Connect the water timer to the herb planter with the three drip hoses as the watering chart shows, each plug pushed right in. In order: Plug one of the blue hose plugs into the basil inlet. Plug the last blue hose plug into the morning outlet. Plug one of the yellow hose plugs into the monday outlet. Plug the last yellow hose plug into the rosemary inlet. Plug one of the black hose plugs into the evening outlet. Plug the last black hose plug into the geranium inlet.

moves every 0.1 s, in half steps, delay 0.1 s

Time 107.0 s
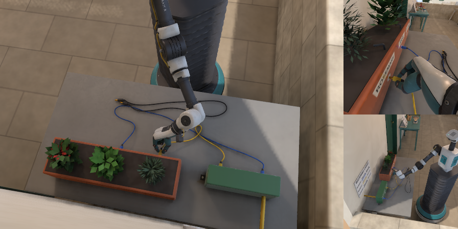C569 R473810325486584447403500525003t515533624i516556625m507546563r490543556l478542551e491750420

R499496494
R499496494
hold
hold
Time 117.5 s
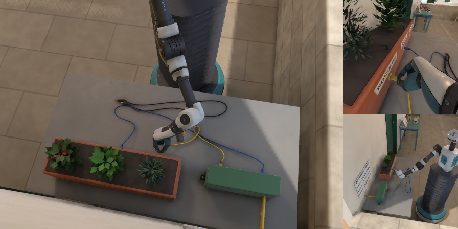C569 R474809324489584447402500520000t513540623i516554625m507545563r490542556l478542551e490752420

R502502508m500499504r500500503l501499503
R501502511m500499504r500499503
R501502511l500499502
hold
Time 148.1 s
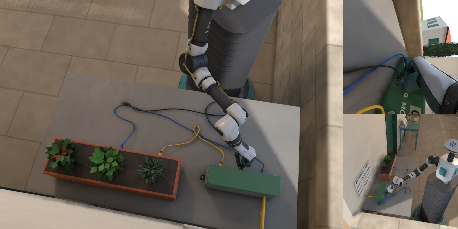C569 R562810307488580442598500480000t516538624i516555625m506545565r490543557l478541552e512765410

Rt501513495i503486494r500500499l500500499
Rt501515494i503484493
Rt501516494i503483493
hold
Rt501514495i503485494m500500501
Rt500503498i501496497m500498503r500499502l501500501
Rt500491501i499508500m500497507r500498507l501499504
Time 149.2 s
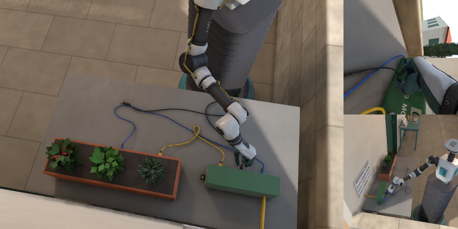C569 R563810308488581442598500480013t515527624i515567625m506543572r490540562l479540556e512765411

Rm500500501r500500502
R502488508t500501500r500500502l500500502
R503470521r500500502
R507456537l500500501
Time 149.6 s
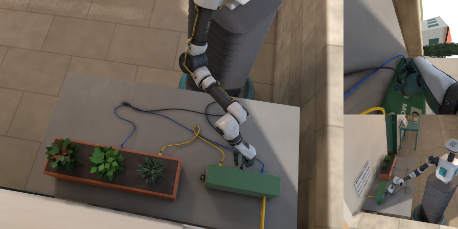C569 R563810308488581442598500480016t515525624i515568625m507544574r490540565l478540558e512765411

R510450548l501500501
R513452554
R512456552
R507468539
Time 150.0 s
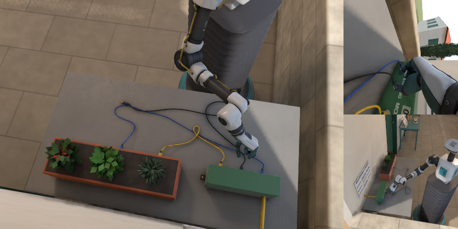C569 R564801316488580442598500480015t515526624i515568625m507544574r490540566l479540559e507766416

R503482521
hold
hold
hold
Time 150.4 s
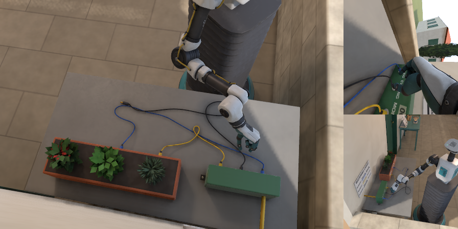C569 R565797322488581442598500480015t515526624i515568625m507544574r490540566l479540559e504766418

hold
hold
B497498495
B491494487
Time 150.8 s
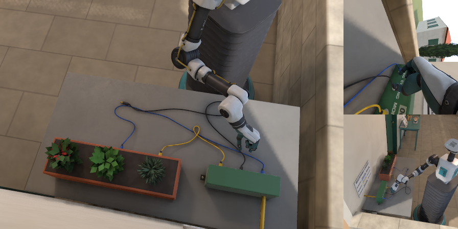C569 R565797321488581442598500480015t515526624i515568625m507544574r490540566l479540559e504766418

B485490478
B480486469
B474482461
B470480454
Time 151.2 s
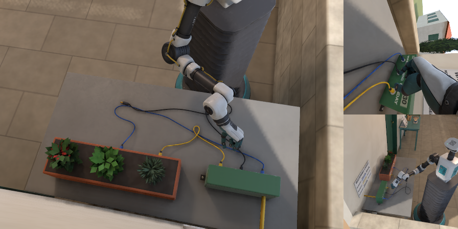C569 R544797324484581443596500473015t515526624i515568625m507544574r490540566l479540559e493765424

B466478449
B464477446
B462476444
B462475443
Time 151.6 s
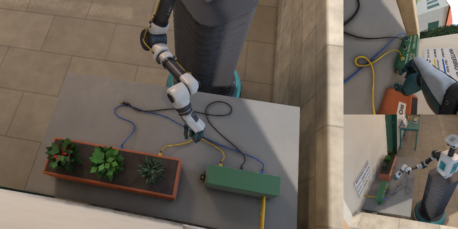C569 R503797336475581446591500458015t515526624i515568625m507544574r490540566l479540559e469766442

B462476443
B464477446
B468479451
B471481456
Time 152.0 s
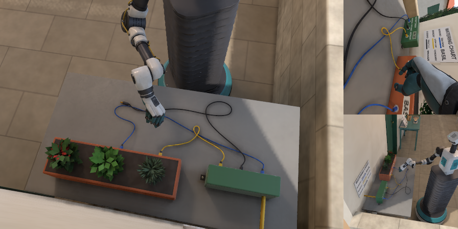C569 R461797355467581451582500443015t515526624i515568625m507544574r490540566l479540559e446766465

R505498497500500500500 B475483462
B481487471
B487491479
B493495489
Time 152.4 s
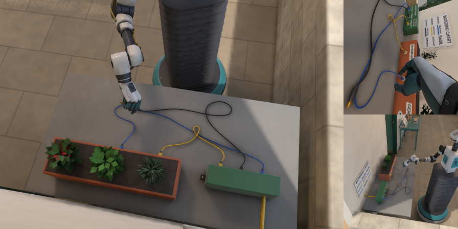C569 R437797371462581455576499435015t515526624i515568625m507544574r490540566l479540559e433766484

hold
hold
hold
hold
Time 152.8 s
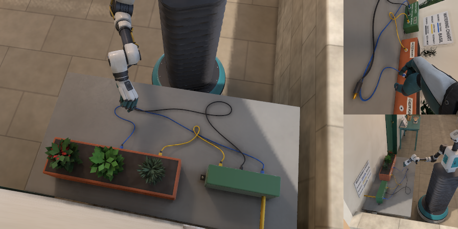C569 R435797372461581455575500434015t515526624i515568625m507544574r490540566l479540559e431766487

hold
R496494511502516499500
R493494519503532496500
R489496523503540496500
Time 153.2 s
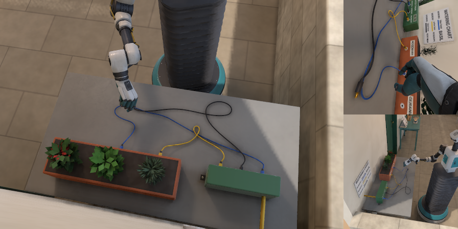C569 R434797374459581459570500429015t515526624i515568625m507544574r490540566l479540559e431766487

R483500526503540496500
R480504527503542496500
R478506528503542496500
R478508524503542496500
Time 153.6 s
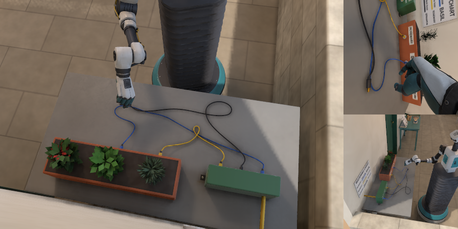C569 R430798379452583473548499412015t515526624i515568625m507544574r490540566l479540559e435769490

R478510524503542496500
R477510522503540496500
R477512522502540495500
R476514520500540496500
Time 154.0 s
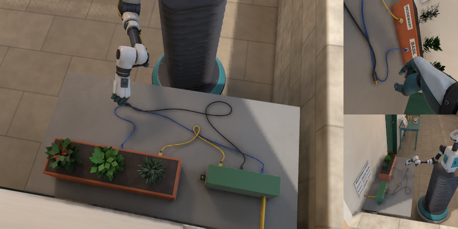C569 R425800385449586489521500402015t515526624i515568625m507544574r490540566l479540559e439770491

R478516519500542496500
R480518518500542496500
R485518514500540496500
R489516510501534497500
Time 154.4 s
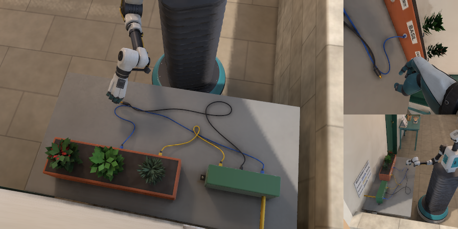C569 R420804389452588503492499400015t515526624i515568625m507544574r490540566l479540559e442771490

R495512504501528497500
R499506503
R501502502500506500500
hold
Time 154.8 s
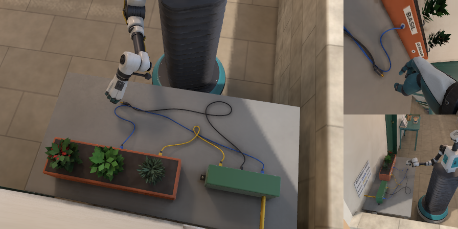C569 R419807390455588511476500403015t515526624i515568625m507544574r490540566l479540559e445772488

hold
R502496499
R504512500502500508500t500504500i500496500
R512538501505502520500
R520558499508504525500t500504500i500496500
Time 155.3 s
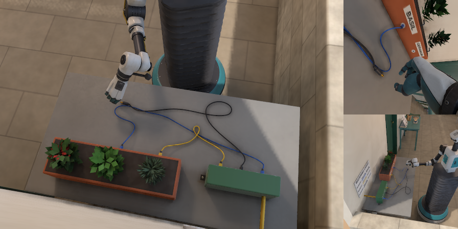C569 R419808390453588512475500403014t515527624i515567625m507544574r490540566l479540559e446772487

R523560498508504525500t500504500i500496500
R523546498504502518500i500496500
R521528497i500497499
R516510497499500503500t500508498i501491498m500500498r500500498l500500499
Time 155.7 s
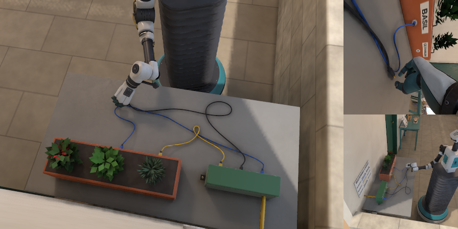C569 R422819390440579517473500404006t515532624i515562625m507544574r490540566l479540559e458774485

Rt500502499i500498499m499500500r500500499l500499500
R504498500t501507498i501493498m500500498r500500498l500500499
Rt500499500i500501500m500500501r500500501l500500501
Rt501505499i501496499m500500499r500500499l500500499
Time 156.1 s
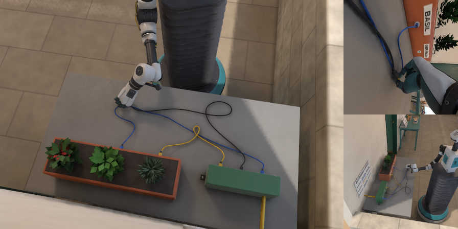C569 R424821389440578517473500404000t515536623i516556624m506544573r490540565l479539559e460775484

Rt501510497i501491497m500500497r500500497l500500497
Rt501512496i501489496l501500497
Rt501511496i502489496m500500497r500500497l501501497
R499496503t502511496m500500497r500500497l501501498
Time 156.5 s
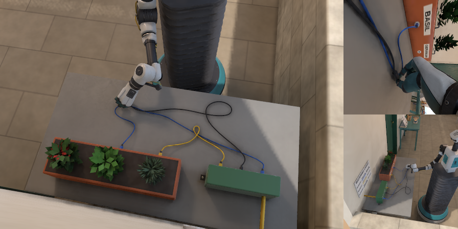C569 R424821389440578517473500404000t515539623i517554623m506544571r490540562l479539556e460775484

R494494505m500500497l500501498
R481494511m500500497r500501497l500500498
R464494517m500500497l500500498
R455498522t501508497m500500497r500501497l500501498
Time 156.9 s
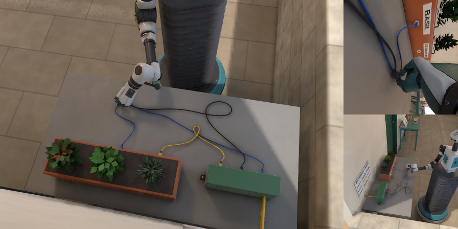C569 R422820390440578517473500404000t516542622i517551623m506544567r490541559l479540554e458775485

R451498519t501510497i501491497m500500497
R464500513t500498503i499503503m500500509r500499508l500498507
Rr500499509
R499498503t500485502i498515501
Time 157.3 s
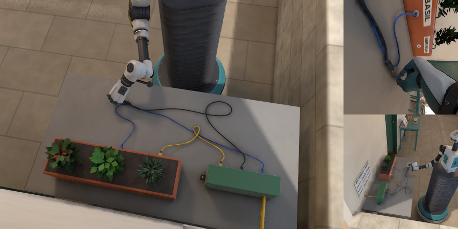C569 R413820394440578517473500404000t515541623i517553624m507543566r490541559l478540553e450774488

R503496501t500486500r500500502
Rm500500501
hold
hold
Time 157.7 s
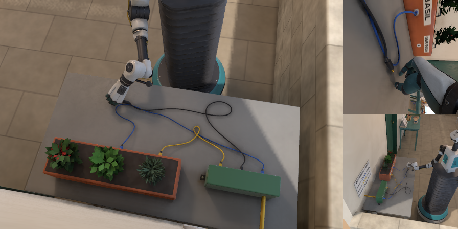C569 R413820394440578517473500404013t515527624i515566625m506544574r490540566l478539559e450774489

Ri500501500
R508496498
R522496494
R531496492
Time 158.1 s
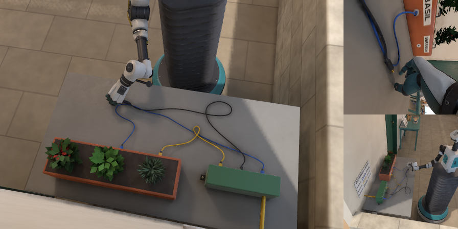C569 R414820394440578517473500404015t515526624i515568625m507544575r490540566l478539559e450774488

R533498491
R523498493
hold
hold
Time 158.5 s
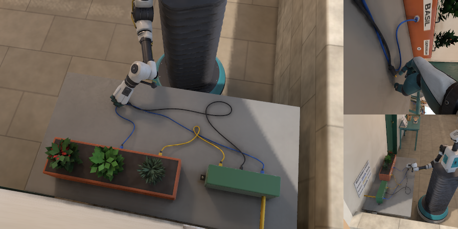C569 R419820392440578517473500404015t515526624i515568625m507544575r490540566l478539559e455774487

hold
hold
R518496505500512500500
R533496509500522500500
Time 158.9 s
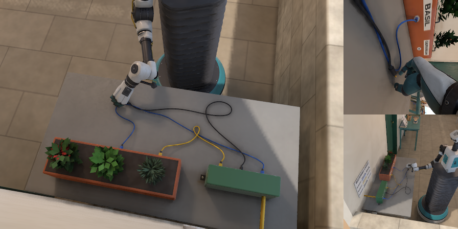C569 R419820392440578517472500404015t515526624i515568625m507544575r490540566l478539559e455774487

R538496506500528500500
R529498501501530502500
R522498500501534502500
R518498505500538500500
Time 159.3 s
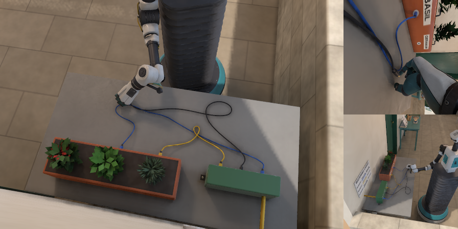C569 R425820394444578529454500411015t515526624i515568625m507544575r490540566l478539559e462774482

R514496511500540500500
R513496514500540500500
R512496512500540500500
R511496510500538500500
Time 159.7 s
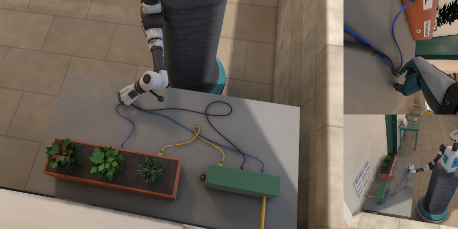C569 R428820396454578543431500427015t515526624i515568625m507544575r490540566l478539559e467772474

R508496507500524500500
hold
hold
hold
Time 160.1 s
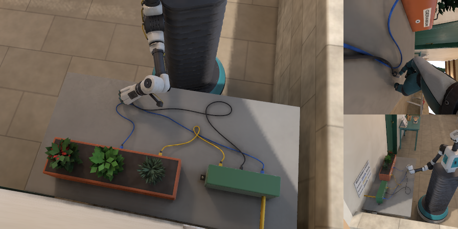C569 R430820397461578549422500438015t515526624i515568625m507544575r490540566l478539559e469771468

hold
hold
R499498498500488500500t500501500i500499500
R498498496500474500500t501506499i501494499m500500499
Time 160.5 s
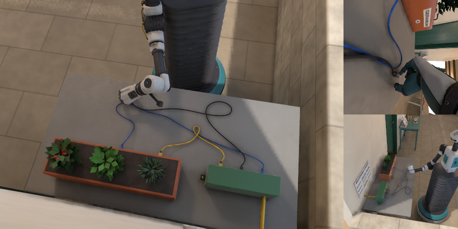C569 R430820397461578549422500437015t515526624i515568625m507544575r490540566l478539559e469771468

R504498494501466502500t500501500i500499500m499500500
R510496493501464502500
R517498494500466500500
R516498497500468500500
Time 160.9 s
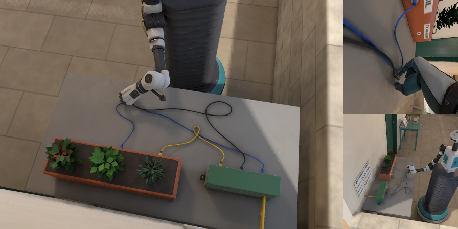C569 R430820395450577539438500421012t515528624i515566625m506544574r490540566l478539559e468773474

R513498498500480500500
hold
hold
Rt500504500i500495500
hold
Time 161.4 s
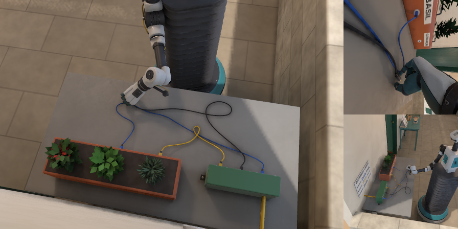C569 R432821394446578533448500415013t515527624i515566625m506544574r490540566l478539559e469774479

Rt500504500i500495500m501500500
Rt500504500i500495500
Rt500504500i501495500
Rt500504500i501494500
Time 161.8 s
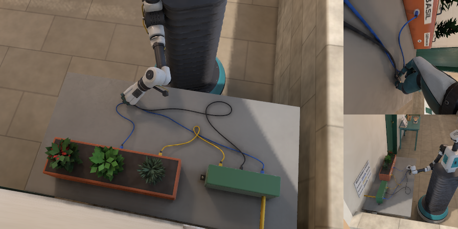C569 R432821395446578533448500415005t515532624i515561626m506544574r490540566l478539559e469774479

Rt500504499i501495498
Rt501510496i502488495m500500497r500500498l501501498
Rt502517493i503483492r500500497
Rt502518493i503483493m500500497r500500497l501501497
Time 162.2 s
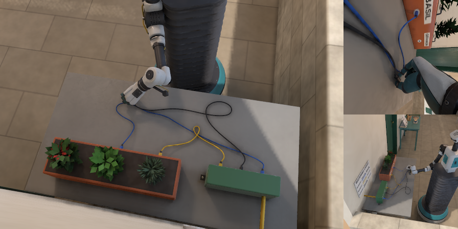C569 R432821394446578533448500415003t515533624i516558625m507544574r490540565l479539559e469774479

Rt502518494m500500497r500500497
Rm500500497r500500497l500500498
Rm500500497r500500497l500500498
Rm500500497r500500497l500500498
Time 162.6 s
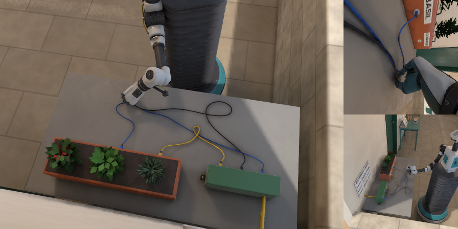C569 R432821395446578533448500415002t515534624i517557625m507544569r490540561l479540556e469774479

hold
R501494502m500500497r500501498l500501498
R501492502
R500484500m500500497r499501498l500501498
R502474499
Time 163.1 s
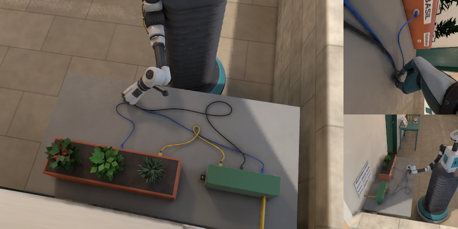C569 R432820395446578533448500415002t515534624i517557625m507544565r491541558l479541552e469774479

R503450501
R503428501t503518494m500501499r500502499l500501499
R501412502
R501414502
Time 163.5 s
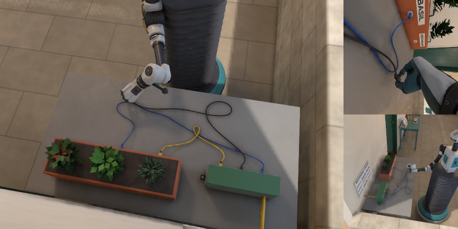C569 R432812394446578533448500415002t515534624i517557625m507545563r490542556l478541551e469774479

R503442501
R503474501500500500500
hold
hold
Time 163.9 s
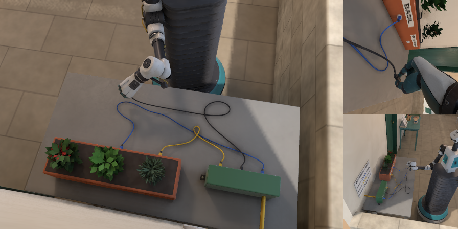C569 R432800395446578533448500415003t516534624i517557625m507545563r490543556l478542551e468774478

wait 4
B501499500
B508492500
B519482499
B530474498
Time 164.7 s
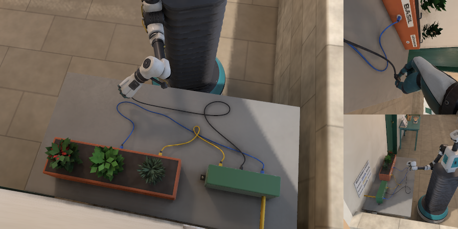C569 R431800394446578532448500415003t516534624i517557625m507545563r490543556l478542551e467774476

B535469498
B537467499
B532470499
B524478499
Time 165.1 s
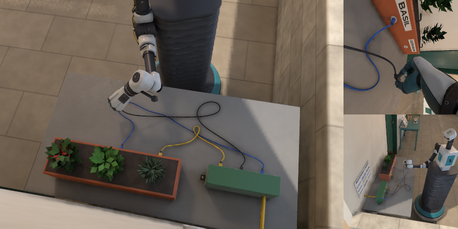C569 R419801377447578533448500415003t516534624i517557625m507545563r490543556l478542551e456774460

B512490500
hold
hold
hold
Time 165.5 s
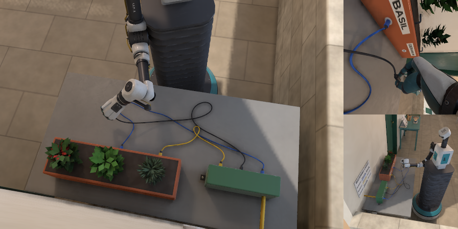C569 R415800370447578533447500415003t516534624i517557625m507545563r490543556l478542551e452774454

hold
hold
hold
hold
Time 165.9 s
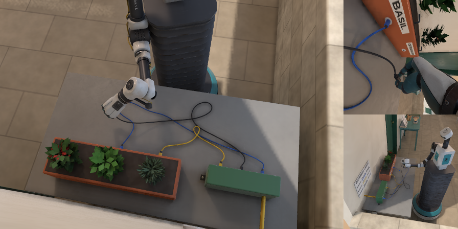C569 R415800370446578533448500415003t516534624i517557625m507545563r490543556l478542551e452774453

Rt504518494i502484494
hold
hold
hold
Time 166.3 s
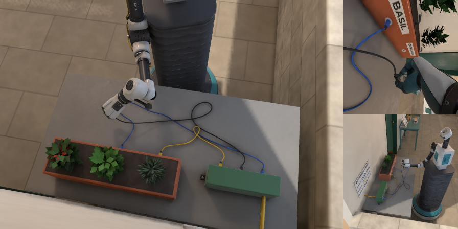C569 R415800370446578533448500415003t517534624i516558625m507545563r490543556l478542551e452774453

R496494495500484500500
R489490492500468500500
R482488491500460500500
R480486490500460500500t501517494
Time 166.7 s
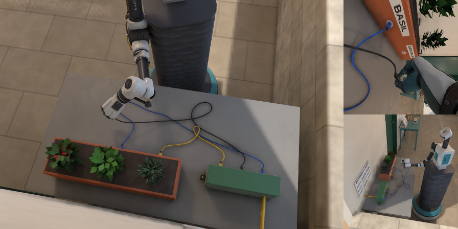C569 R414800369443578528457500410002t518534624i516558625m507545563r490543556l478542551e450774456

R479488488500458500500
R476490487498458501500
R474492488497460499500
R474492488499460498500
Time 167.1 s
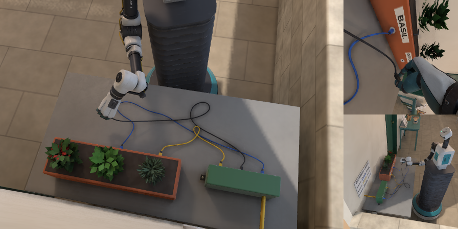C569 R409798366438578510484500401002t518534624i516558625m507545563r490543556l478542551e440775462

R476492487500460500500
R476494487500458500500
R474496488500460500500t500517494
R474496488499460498500
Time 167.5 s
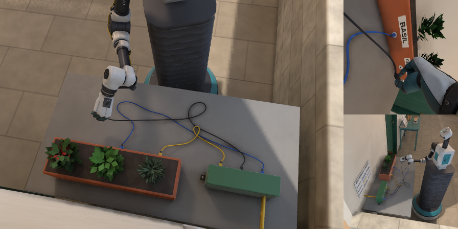C569 R403797362438578492512500401002t518535624i516558625m507545563r490543556l478542551e426772467

R473496486499460498500
R474496483500458500500
R474496483500458500500
R476498483500460500500
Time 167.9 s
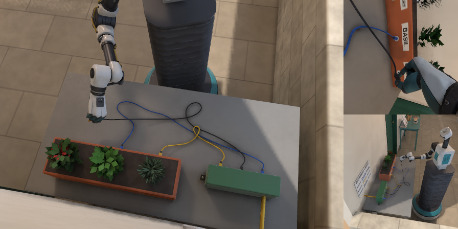C569 R398797359442578475540500408002t517535624i516558625m507545563r490543556l478542551e409764471

R476498483499460498500
R475500481499460498500
R477500480500458500500
R477500480502458499500
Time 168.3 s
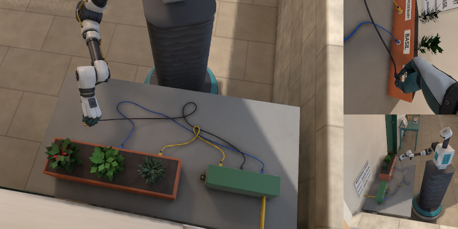C569 R393797354452578460564500423002t517535624i516558625m507545563r490543556l478542551e396753470

R478498477502460499500
R480500476500460500500
R483502475499460498500
R485500474499458498500
